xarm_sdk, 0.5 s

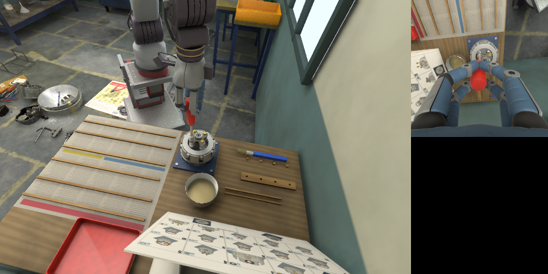R 844 -18 257, 1 1 -100, -76 65 0, 0, tips 19 -7 145, 18 6 145, -18 5 145, -18 -8 145. Camera 1223 -175 626, -56 31 -77, 43 90 5
arm.set_servo_cartesian([843.7, -18.4, 256.6, -179.9, 0.5, -130.2])
arm.set_gripper_position(0)
arm.move_thumb(18.9, -7.1, 145.4)
arm.move_index(18.4, 5.6, 145.0)
arm.move_middle(-18.4, 5.2, 144.7)
arm.move_ring(-18.4, -7.8, 145.2)

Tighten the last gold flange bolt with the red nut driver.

arm.set_servo_cartesian([843.7, -18.5, 256.9, -179.9, 0.5, -178.7])
arm.set_gripper_position(2)
arm.move_thumb(17.8, -7.5, 145.7)
arm.move_index(18.4, 7.0, 145.3)
arm.move_middle(-18.4, 6.6, 146.1)
arm.move_ring(-18.4, -6.7, 145.7)
